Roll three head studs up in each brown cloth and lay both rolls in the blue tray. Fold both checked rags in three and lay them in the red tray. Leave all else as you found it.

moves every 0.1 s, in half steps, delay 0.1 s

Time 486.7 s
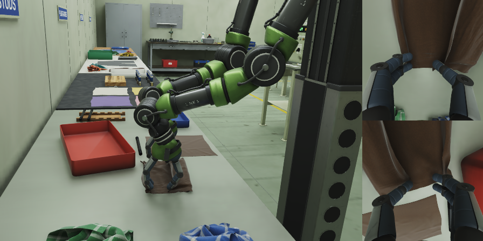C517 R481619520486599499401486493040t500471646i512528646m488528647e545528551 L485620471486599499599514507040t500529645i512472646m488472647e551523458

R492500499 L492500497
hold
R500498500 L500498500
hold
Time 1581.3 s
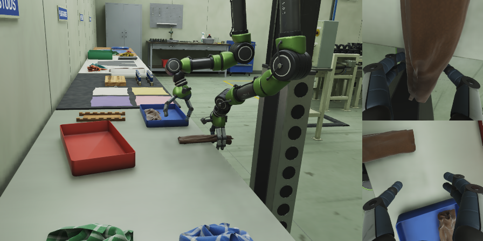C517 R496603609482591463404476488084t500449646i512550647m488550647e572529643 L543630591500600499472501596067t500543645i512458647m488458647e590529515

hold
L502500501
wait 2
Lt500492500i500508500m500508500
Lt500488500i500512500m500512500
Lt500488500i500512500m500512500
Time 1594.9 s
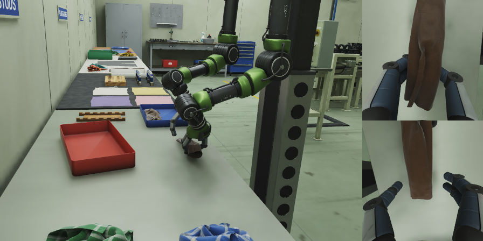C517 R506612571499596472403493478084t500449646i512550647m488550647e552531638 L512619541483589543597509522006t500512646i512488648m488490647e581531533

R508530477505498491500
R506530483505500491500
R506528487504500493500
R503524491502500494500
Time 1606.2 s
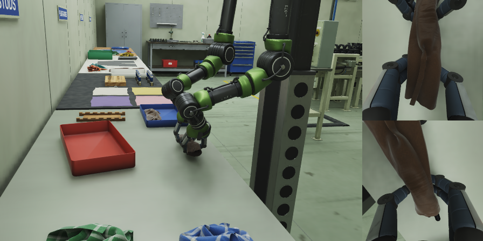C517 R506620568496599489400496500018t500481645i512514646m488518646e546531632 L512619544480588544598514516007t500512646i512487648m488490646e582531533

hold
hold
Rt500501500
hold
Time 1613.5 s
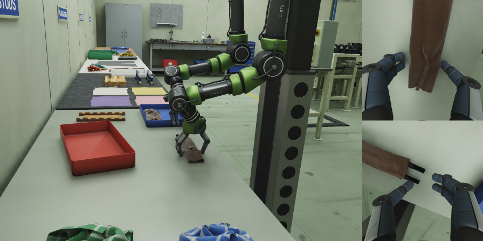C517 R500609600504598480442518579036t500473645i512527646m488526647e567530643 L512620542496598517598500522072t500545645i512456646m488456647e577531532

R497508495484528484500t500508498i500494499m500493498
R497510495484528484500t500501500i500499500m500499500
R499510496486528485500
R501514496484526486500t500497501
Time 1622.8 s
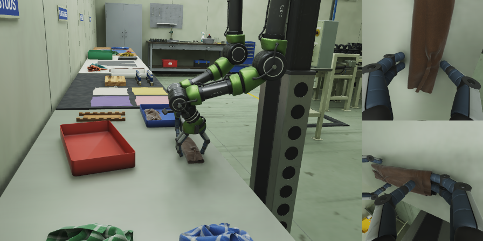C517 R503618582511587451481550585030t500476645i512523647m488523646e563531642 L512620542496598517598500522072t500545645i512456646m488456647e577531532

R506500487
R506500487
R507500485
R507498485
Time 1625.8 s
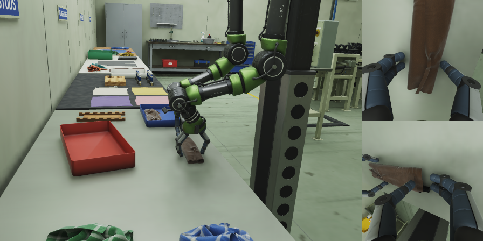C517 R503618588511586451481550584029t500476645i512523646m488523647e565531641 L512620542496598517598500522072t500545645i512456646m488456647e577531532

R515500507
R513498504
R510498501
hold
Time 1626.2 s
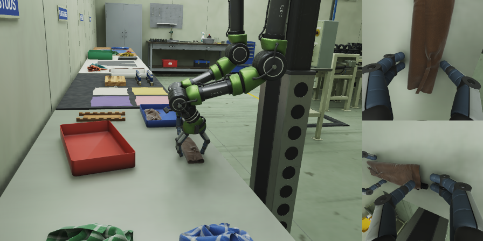C517 R504618590511587451481550584029t500476645i512523646m488523647e566530641 L512620542496598517598500522072t500545645i512456646m488456647e577531532

hold
hold
R501500498
R502500494
R503500491
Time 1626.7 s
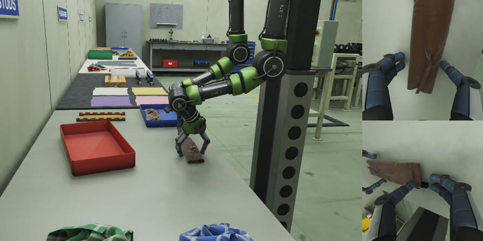C517 R505618589511587451481550585029t500476645i512523646m488523647e567530641 L512620542496598517598500522072t500545645i512456646m488456647e577531532

R504498487
R505498485
R505498485
R505500485
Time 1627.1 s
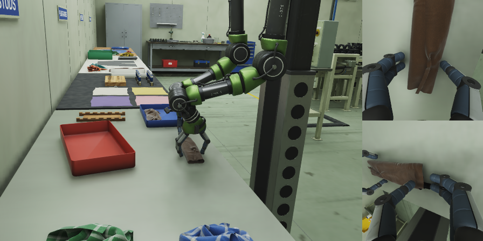C517 R505618587511587451481550585030t500476645i512523646m488523647e566530642 L512620542496598517598500522072t500545645i512456646m488456647e577531532

R503500484
R505500485
R505498485
R505498485
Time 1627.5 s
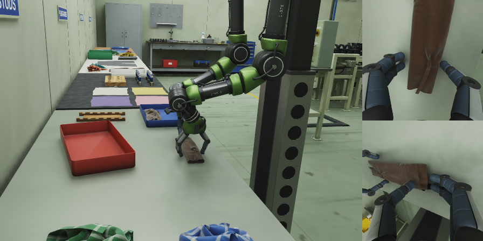C517 R506618585511587451481550585030t500476645i512523646m488523647e566530642 L512620542496598517598500522072t500545645i512456646m488456647e577531532

R505498485
R505500485
R504500487
R504500487
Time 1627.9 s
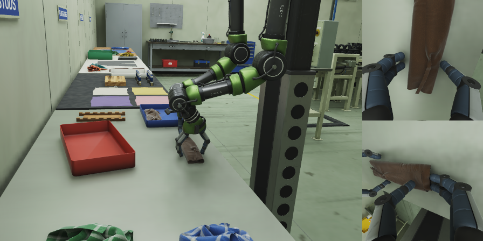C517 R506618583511587451481550585030t500476645i512523646m488523647e566530643 L512620542496598517598500522072t500545645i512456646m488456647e577531532

R504498489
R504498489
R504498489m500499499
R504500489
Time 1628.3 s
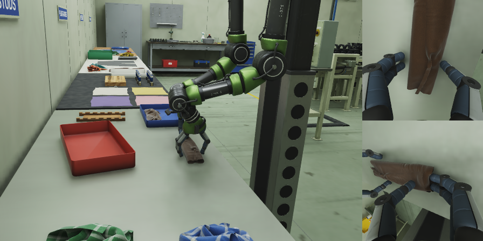C517 R507618581511587451481550585030t500476645i512523646m488524647e566530643 L512620542496598517598500522072t500545645i512456646m488456647e577531532

R504500489
R505500491m500498500
R504498493
hold
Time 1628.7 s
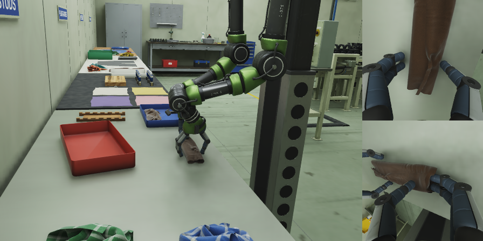C517 R507618579511587451481550585030t500476645i512523646m488523646e566530644 L512620542496598517598500522072t500545645i512456646m488456647e577531532

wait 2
Rm500499500
hold
R501500504i500499500
R499500510i500499501
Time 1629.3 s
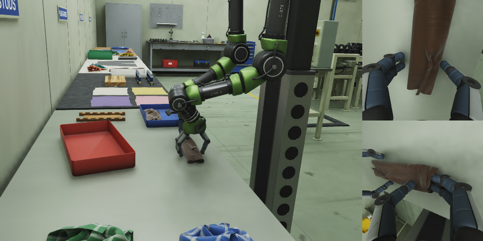C517 R507618579511587451481550585030t500476645i512523646m488523647e566530644 L512620542496598517598500522072t500545645i512456646m488456647e577531532

R498500518
R496498524m500501500
R497498528m500501500
R496498530i500500499
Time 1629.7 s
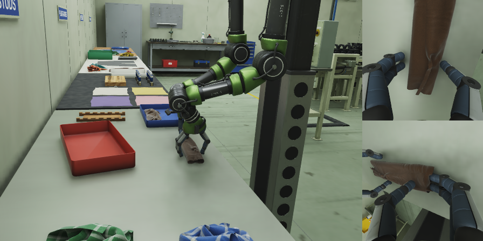C517 R506618581511586451481550584029t500476645i512523647m488523646e566530643 L512620542496598517598500522072t500545645i512456646m488456647e577531532

R496496530504498501500
R496492530508494503500
R494480530513488504500i500501500
R494470530519484506500
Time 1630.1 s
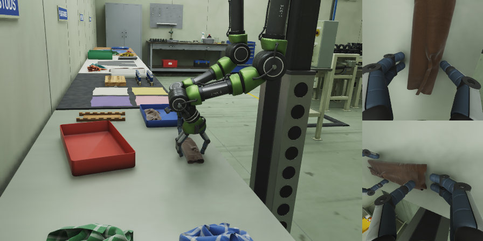C517 R505617586511587453480548585029t500476645i512522646m488523647e567530642 L512620542496598517598500522072t500545645i512456646m488456647e577531532

R495464528522478511500
R496468526522474516500
R496474526519470519500
R494476523518468521500
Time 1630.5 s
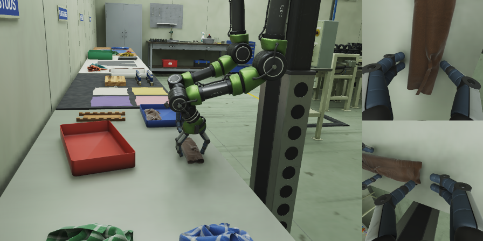C517 R504613591510593464467537587030t500476645i512523646m488523647e569530643 L512620542496598517598500522072t500545645i512456646m488456647e577531532

R494480523518466521500
R493480521518466521500
R495484522518466521500
R494484519518466523500
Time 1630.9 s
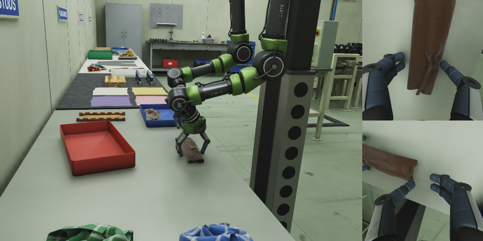C517 R503610595505597474449524582030t500476645i512523646m488523647e569530644 L512620542496598517598500522072t500545645i512456646m488456647e577531532

R494488519518468523500
R494490517517468520500
R495494515515472518500
R496496511512478515500
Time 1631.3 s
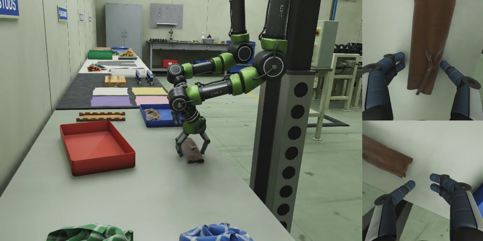C517 R502608598497599484433510573030t500476645i512523646m488523647e570530645 L512620542496598517598500522072t500545645i512456646m488456647e577531532

R498496506508486509500
R501498504
R501498503501496503500
hold
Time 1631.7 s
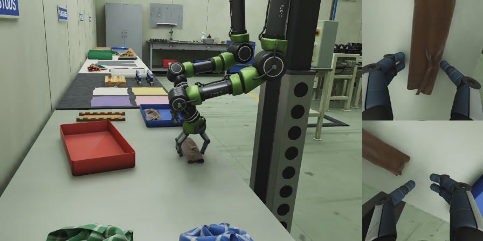C517 R501608599493599488427504568030t500476645i512523646m488523647e570530645 L512620542496598517598500522072t500545645i512456646m488456647e577531532

hold
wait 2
L502500501498500499500t500496500i500504500m500504500
L503500499494502498500t500488500i500512500m500512500
L503500499490502499500t500488500i500512500m500512500
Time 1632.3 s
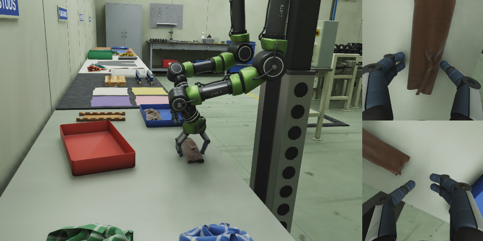C517 R501608599493599488426503567030t500476645i512523646m488523647e570530645 L512620542496599517598500522068t500543646i512458646m488458647e577531532

L504500499488502498500t500489500i500511500m500511500
L504500501486502498500t500496500i500503500m500503500
L504500501484504497500t500496499i500503499m500503499
L504500501484504497500t500496499i500503500m500504499
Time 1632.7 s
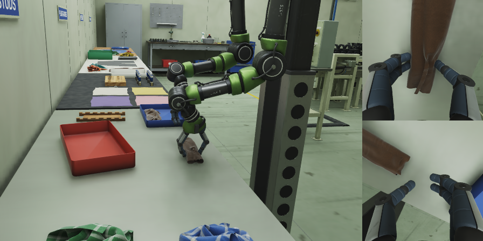C517 R501608599493599488426503567030t500476645i512523646m488523647e570530645 L513620542497599511598500521047t500532646i512469647m488468647e576531532

L504500501484504499500
L504500501486502498500i500502500
L504502499488502498500
Li500503500
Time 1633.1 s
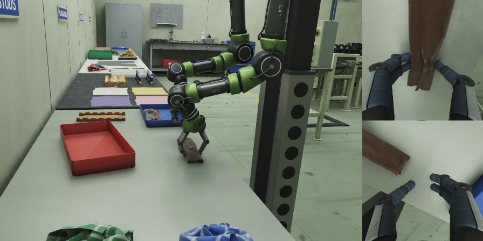C517 R501608599493599488426503567030t500476645i512523646m488523647e570530645 L513620542499600503598501519045t500531645i512469647m488470646e576531532

hold
hold
hold
L502500501
hold
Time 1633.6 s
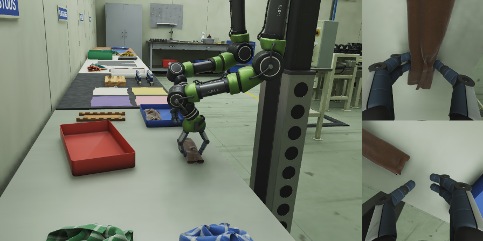C517 R501608599493599488426503567030t500476645i512523646m488523647e570530645 L513620542499600500598501518045t500531645i512468647m488470646e575531532

hold
hold
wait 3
R498500499501496503500t500491500i500509500m500509500 L506502500500498500500
R496500501503490505500t500483500i500517500m500517500 L508502501500494500500
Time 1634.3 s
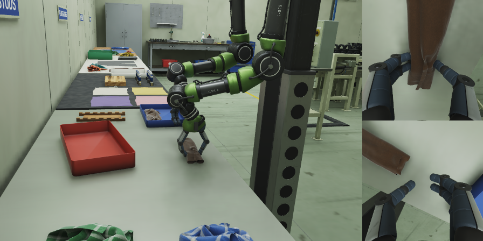C517 R501608599493599488426503567030t500476645i512523646m488523647e570530645 L513620542499600500598501518045t500531645i512468647m488470646e575531532

R489500501504482508500t500476500i500524500m500524500 L514502502500488500500
R485498499503474509500t500480500i500520500m500520500 L518502504500484500500
R481498500505470510500 L522500505500480500500
R481498500505468510500 L522500505500480500500
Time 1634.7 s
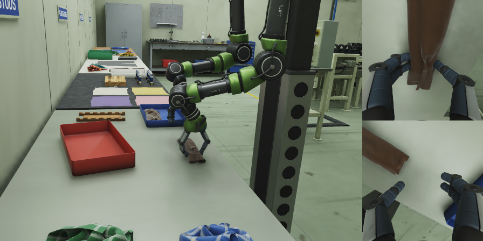C517 R499608599490599488420499560078t500451646i512547647m488547647e569530645 L515621542499600500597501524045t500531645i512468647m488469646e577531532

R479500499506468513500 L523500506500478500500
R479500499506466513500 L521500507500478500500
R477500499506466513500 L523500508500478500500
R477498499506466513500 L523500508500478500500
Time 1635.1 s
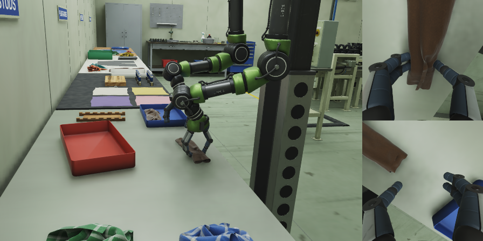C517 R495608599486598489411492545084t500449645i512550647m488550647e566530644 L518621543500600499594501535045t500531645i512468647m488469646e580531532

R477498499506468513500 L523500508500480500500
R477498499506468513500 L523500508500480500500
R477500499506468513500 L522500509500480500500
R475500498504466512500 L522500509500478500500
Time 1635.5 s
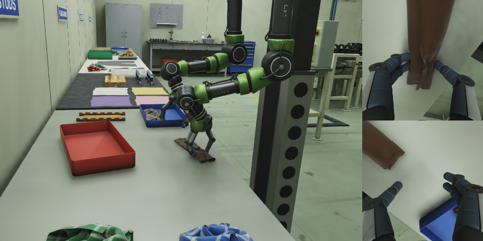C517 R491608599481598490405484526084t500448645i512550647m488550647e562531643 L521620544500600499588501547045t500531645i512468647m488469646e585531531

R475500498505466510500 L522500509502478501500
R475498500503466509500 L522502509500478500500
R475498498501466509500 L520500511500478500500
R475498498502466507500 L520500511500480500500
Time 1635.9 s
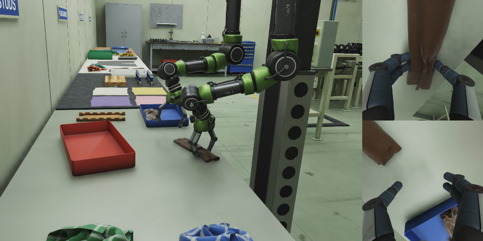C517 R487608598478597488403479510084t500448645i512550647m488550647e559531642 L524621546500600499583501556045t500531645i512468647m488469646e588531531

R473500498502464507500 L522500511500480500500
R473498498502464507500 L522500511500480500500
R472498495500464506500 L521500513500480500500
R472498495501466504500 L521500513499480502500
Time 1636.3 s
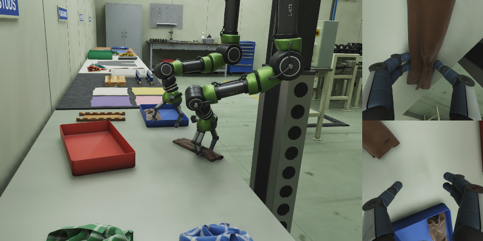C517 R483608598477596484403475491084t500448645i512550647m488550647e556531641 L527620547500600499576501565045t500531645i512468647m488469646e592530531

R470498494501466504500 L521500513502480501500
R470498494500466506500 L520500515502480501500
R472500495502464507500 L520500515502480501500
R471498492500464506500 L518500514500480500500
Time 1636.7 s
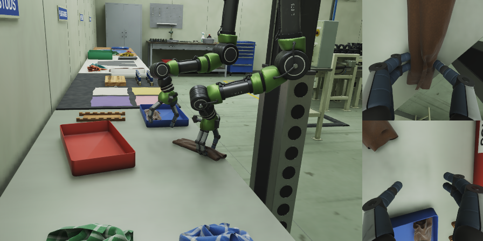C517 R478608597478595480407473474084t500448645i512550647m488550647e551531639 L529620549500600500569501572045t500531645i512468647m488469646e596530530

R471500492502464507500 L518500514500480500500
R471498492500466506500 L518500514500482500500
R473498493501470504500 L516500514500484500500
R480498496501476504500 L513500511500486500500
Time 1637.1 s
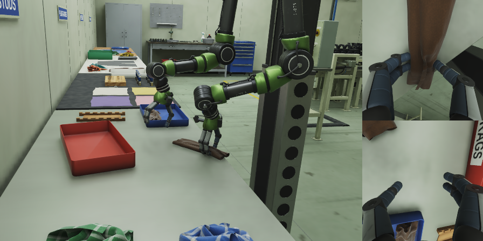C517 R473608595479595476415470456084t500448645i512550647m488550647e547531637 L532620551500600499561501579045t500531645i512468647m488469646e599529530

R487498496
hold
hold
hold
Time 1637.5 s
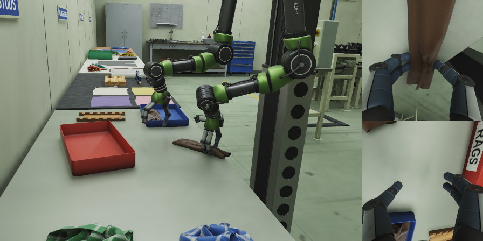C517 R471608595479595475420469449084t500448645i512550647m488550647e545531635 L533620552500600499557501582045t500531645i512468647m488470646e601528529

hold
R500500500500494500500 L505500504499498502500
R497498497501488498500 L508500507499494502500
R492498493501480498500 L511502512500488500500
R488498492501474498500 L514502515502484501500
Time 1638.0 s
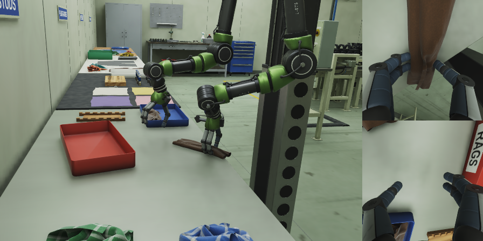C517 R470608594481595474422470445084t500448645i512550647m488550647e543531635 L534620553499600499555501584045t500531645i512468647m488470646e602528529

R485498489501470498500 L515502518502482501500
R485498489501468498500 L517500518501480503500
R485498489501468498500 L517500518500480500500
R487498489501468498500 L517500518500478500500
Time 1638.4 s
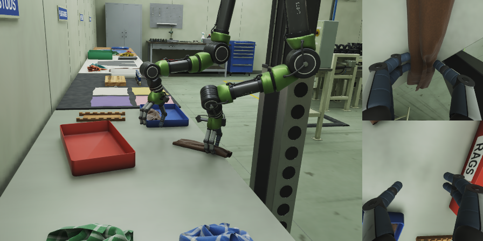C517 R468608593486595472430470435084t500448645i512550647m488550647e540530633 L536621555499600499547501588045t500531645i512468647m488470646e604527528

R487498489501468498500 L517500520500480500500
R487496489501468498500 L517500520500480500500
R487496489503468499500 L517500520500480500500
R489498490503468499500 L517500520500478500500
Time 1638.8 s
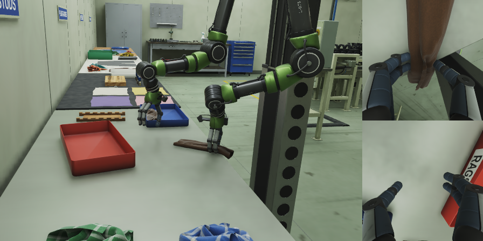C517 R466607591493595470444472422084t500448645i512550647m488550647e535529631 L538621559500600499536501593045t500531645i512468647m488470646e607526525

R489498490500466500500 L517500520502478501500
R489498488501466498500 L517500520502476501500
R489498488501466498500 L515500520502478501500
R489496488503468499500 L514500521500478500500
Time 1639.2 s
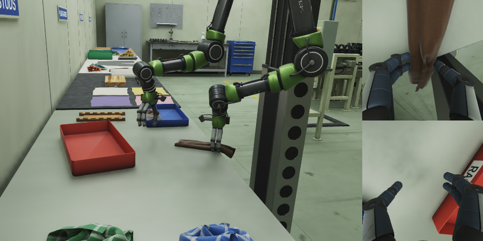C517 R464607589498595470457472414084t500448645i512550647m488550647e533528629 L540621561500600499525501597045t500531645i512468647m488470646e609525523

R491498489503468499500 L514500521500478500500
R491496489503468499500 L514500521500478500500
R491498489503468497500 L514500521500480500500
R491498489503468497500 L513500523500480500500
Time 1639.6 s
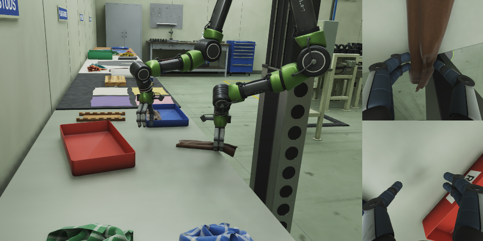C517 R462607587505596471472474408084t500448645i512550647m488550647e529527627 L542621564500600499514501599045t500531645i512468647m488470646e610525519

R491498489503466497500 L513500523502480501500
R493498489503466497500 L511500523502480501500
R493498489503466497500 L511500523500480500500
R493498489503468497500 L511500523499480502500
